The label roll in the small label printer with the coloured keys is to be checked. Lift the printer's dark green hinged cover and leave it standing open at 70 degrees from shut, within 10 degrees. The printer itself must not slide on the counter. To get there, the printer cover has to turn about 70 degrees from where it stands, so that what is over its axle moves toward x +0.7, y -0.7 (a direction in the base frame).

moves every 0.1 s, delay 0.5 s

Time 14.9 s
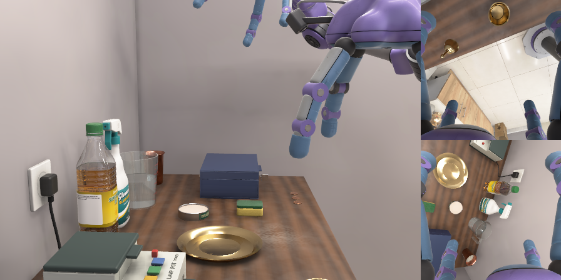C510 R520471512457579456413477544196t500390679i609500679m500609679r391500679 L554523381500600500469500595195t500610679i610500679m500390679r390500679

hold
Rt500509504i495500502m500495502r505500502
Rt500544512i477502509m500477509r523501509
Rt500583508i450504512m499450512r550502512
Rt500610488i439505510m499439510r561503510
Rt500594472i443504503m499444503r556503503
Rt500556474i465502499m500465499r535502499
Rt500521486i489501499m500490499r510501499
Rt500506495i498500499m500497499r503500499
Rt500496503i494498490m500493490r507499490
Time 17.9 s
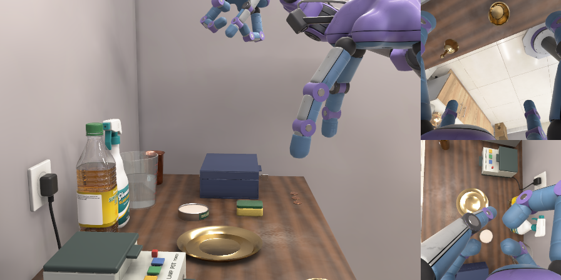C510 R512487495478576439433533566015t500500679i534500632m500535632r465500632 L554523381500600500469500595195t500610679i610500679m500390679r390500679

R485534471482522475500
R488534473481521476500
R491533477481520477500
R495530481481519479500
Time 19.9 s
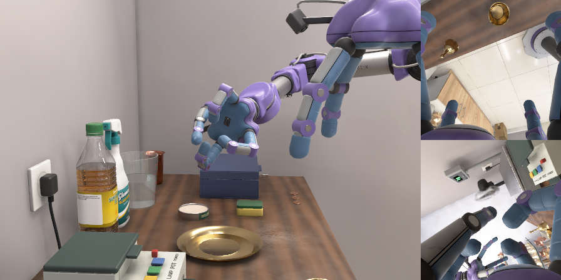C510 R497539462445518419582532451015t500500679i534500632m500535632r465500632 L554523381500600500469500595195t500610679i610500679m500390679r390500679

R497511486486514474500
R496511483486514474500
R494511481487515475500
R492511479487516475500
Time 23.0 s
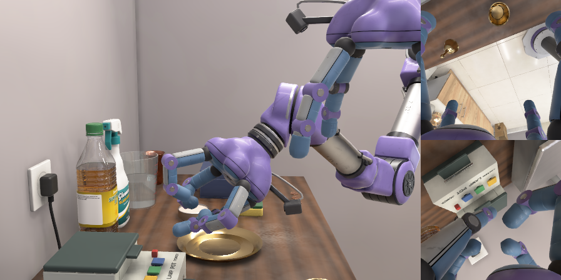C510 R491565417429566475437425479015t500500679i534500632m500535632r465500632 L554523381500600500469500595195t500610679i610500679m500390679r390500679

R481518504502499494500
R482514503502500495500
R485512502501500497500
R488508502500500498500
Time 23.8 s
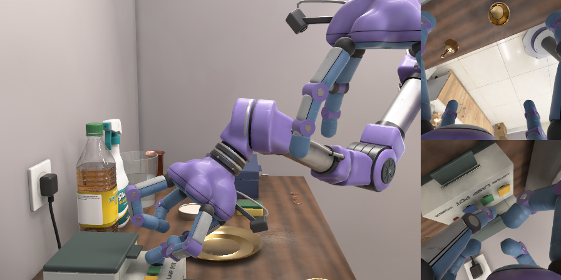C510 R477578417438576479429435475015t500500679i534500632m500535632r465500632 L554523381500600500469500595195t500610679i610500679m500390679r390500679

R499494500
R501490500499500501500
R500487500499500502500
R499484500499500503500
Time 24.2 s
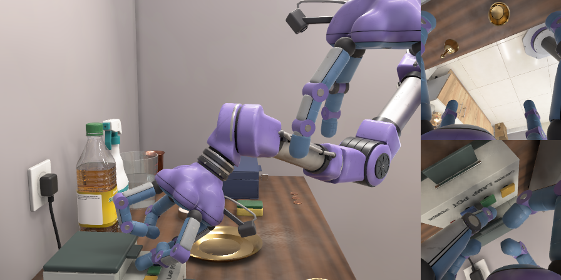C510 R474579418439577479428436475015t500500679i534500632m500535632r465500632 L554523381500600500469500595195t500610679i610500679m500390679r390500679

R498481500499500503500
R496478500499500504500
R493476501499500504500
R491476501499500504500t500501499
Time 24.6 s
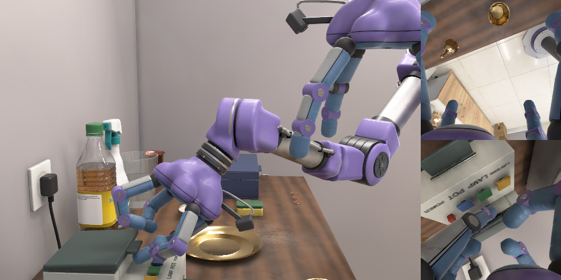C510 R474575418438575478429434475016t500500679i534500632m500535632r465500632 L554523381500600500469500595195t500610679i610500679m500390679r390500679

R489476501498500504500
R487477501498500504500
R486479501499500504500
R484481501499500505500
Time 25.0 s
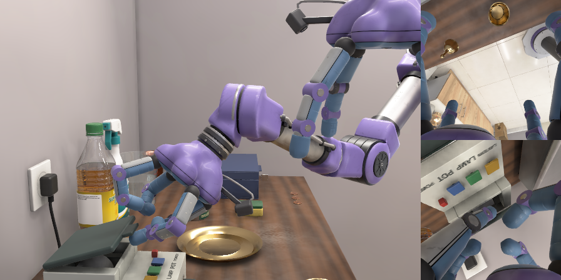C510 R472566418434572477433430476016t500499679i534500632m500535632r465500632 L554523381500600500469500595195t500610679i610500679m500390679r390500679

R482483502498500505500
R482485502498500504500
R483487502499500504500
R485491501499500504500
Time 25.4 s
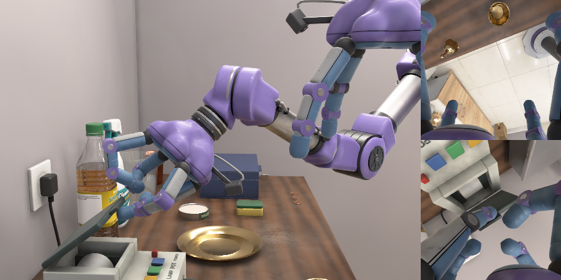C510 R466556418430567476437426477015t500500679i534500632m500535632r465500632 L554523381500600500469500595195t500610679i610500679m500390679r390500679

R488493501t500501500
R491495501499500502500
R494497501
hold
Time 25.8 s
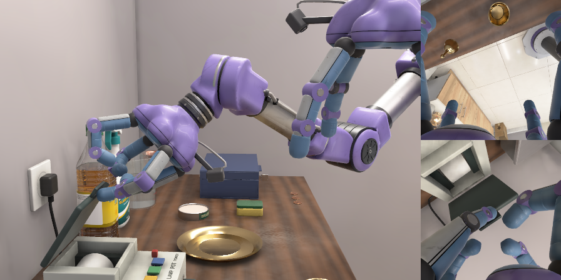C510 R459550419426562475441422479015t500500678i534500632m500535632r465500632 L554523381500600500469500595195t500610679i610500679m500390679r390500679

hold
Rt500499500
hold
hold
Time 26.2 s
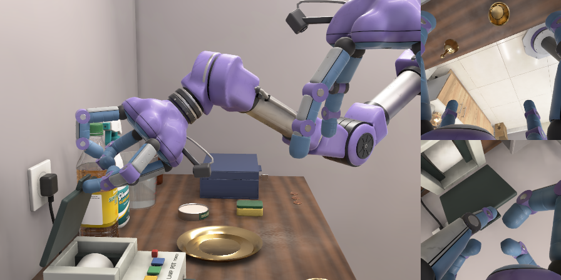C510 R454548419424560474443420480015t500500679i534500632m500535632r465500632 L554523381500600500469500595195t500610679i610500679m500390679r390500679

hold
hold
R500500499
hold
hold
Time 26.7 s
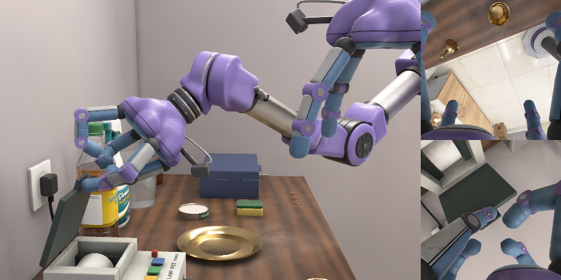C510 R454547419424560474444420480016t500500679i534500632m500535632r465500632 L554523381500600500469500595195t500610679i610500679m500390679r390500679

hold
R507500501
R515499502500499500500
R524499504500498500500
R531498507500498500500
R538496511500498500500
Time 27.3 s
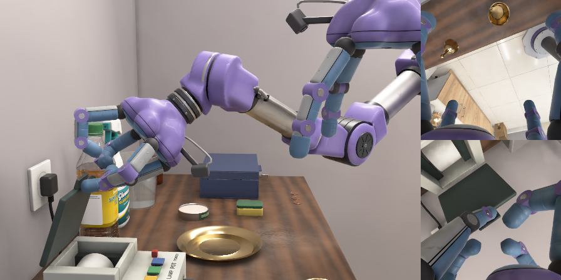C510 R454547419424560474444420480016t500500679i534500632m500535632r465500632 L554523381500600500469500595195t500610679i610500679m500390679r390500679

R543492514500498500500
R542490518500498499500
R539490518500498499500
R531491517
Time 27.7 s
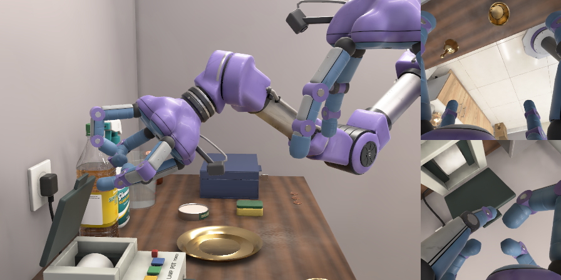C510 R464547421425559472444420479016t500500679i534500632m500535632r465500632 L554523381500600500469500595195t500610679i610500679m500390679r390500679

R523492513501499499500
R515494509
R509496506
R504498503
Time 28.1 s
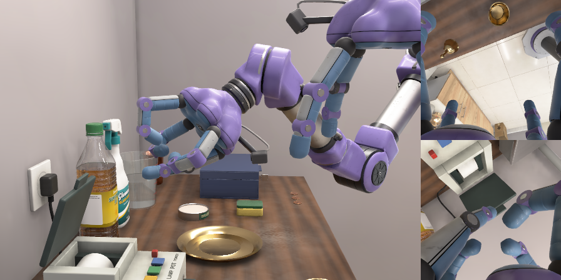C510 R482543428425559469446419478016t500500679i534500632m500535632r465500632 L554523381500600500469500595195t500610679i610500679m500390679r390500679

hold
R500500500
hold
hold
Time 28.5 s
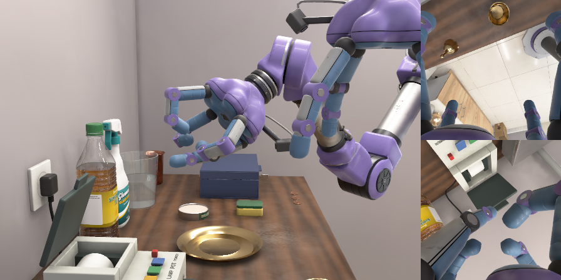C510 R489540432426559469445420477016t500500679i534500632m500535632r465500632 L554523381500600500469500595195t500610679i610500679m500390679r390500679

hold
hold
hold
hold
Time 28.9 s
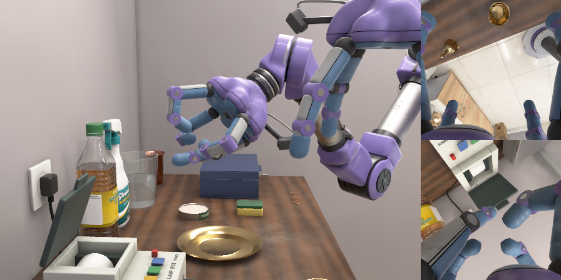C510 R490540432426560469445420476016t500500679i534500632m500535632r465500632 L554523381500600500469500595195t500610679i610500679m500390679r390500679

hold
hold
hold
hold
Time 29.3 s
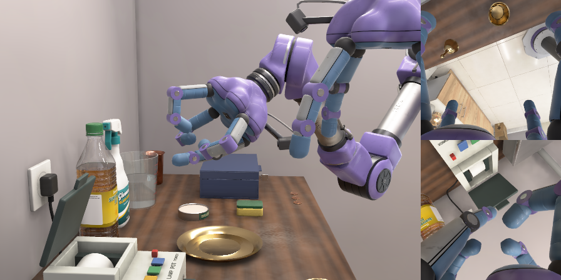C510 R490540432426560469445420476016t500500679i534500632m500535632r465500632 L554523381500600500469500595195t500610679i610500679m500390679r390500679

done
